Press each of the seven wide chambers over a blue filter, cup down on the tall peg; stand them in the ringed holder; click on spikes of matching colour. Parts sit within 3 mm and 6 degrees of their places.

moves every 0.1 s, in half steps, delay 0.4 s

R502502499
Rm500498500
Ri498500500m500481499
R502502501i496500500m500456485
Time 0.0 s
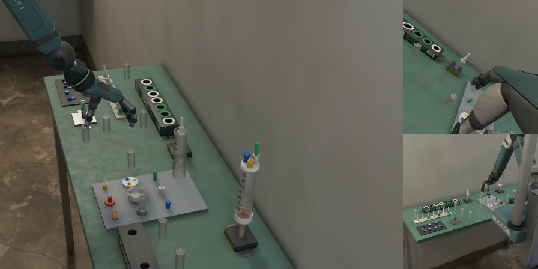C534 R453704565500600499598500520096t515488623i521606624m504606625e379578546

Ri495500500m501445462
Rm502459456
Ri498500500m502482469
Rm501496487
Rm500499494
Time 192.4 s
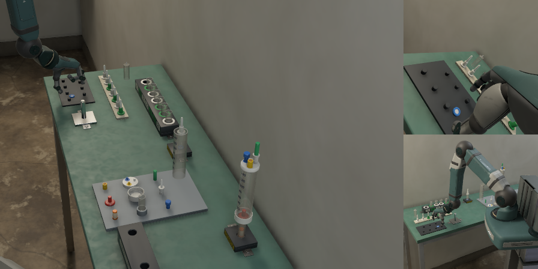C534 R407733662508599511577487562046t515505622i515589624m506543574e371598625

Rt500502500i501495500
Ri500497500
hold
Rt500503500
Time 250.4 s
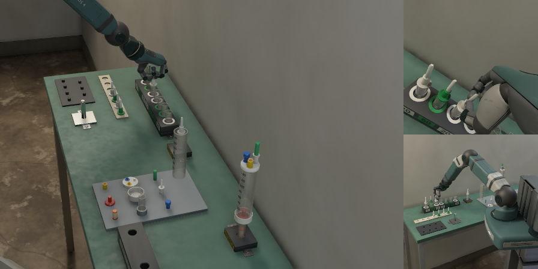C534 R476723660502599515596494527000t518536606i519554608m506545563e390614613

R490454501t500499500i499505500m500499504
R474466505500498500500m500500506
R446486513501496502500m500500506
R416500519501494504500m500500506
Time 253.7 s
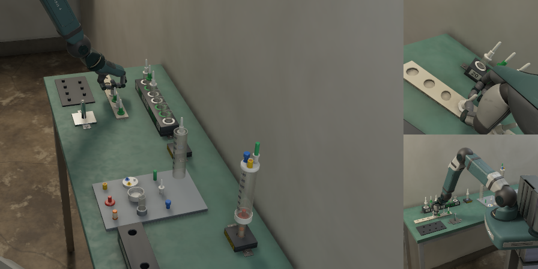C534 R440738667493598516594501535000t518536607i519556608m506544574e382610622

R501492502t501504499i501495498m500500497
R501474502m500500497
R511448495501502498500m500500497
R528426488501504498500t501505499i501495498m500500497
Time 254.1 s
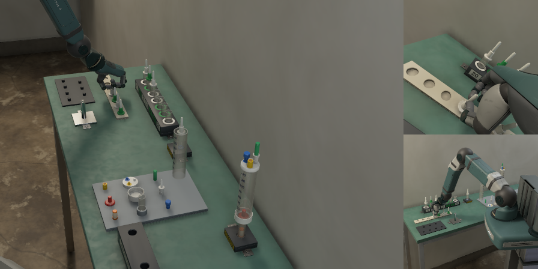C534 R440738667493598516594501535000t518536605i519555607m506544572e382610622

R550422478499508498500m500500497
R571432470499510498500m500500497
R587452463501512498500
R596470457501514498500t500505498i500494497m500501498
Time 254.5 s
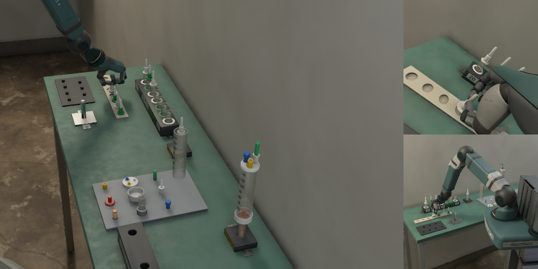C534 R441733667494598516594500535000t518536606i519554607m506544568e381606620

R599486454501514498500
R601498453501514496500
R590508458501512496500
R570518468499508498500
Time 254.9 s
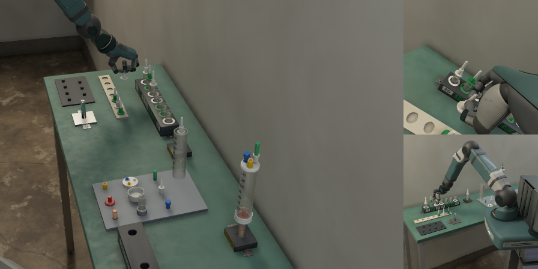C534 R454718662497598517596498528000t518536606i520554608m506544564e381600614

R546518477499506498500
hold
hold
hold
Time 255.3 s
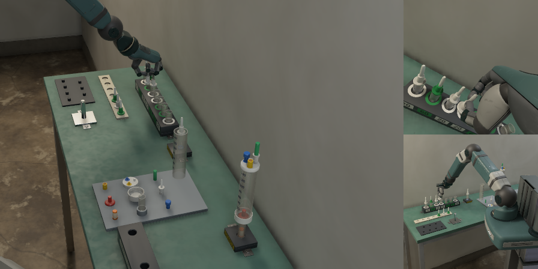C534 R474717653500598518598496519000t517536606i519554608m506545563e387607609

R502502499
hold
hold
R501508502499500498500
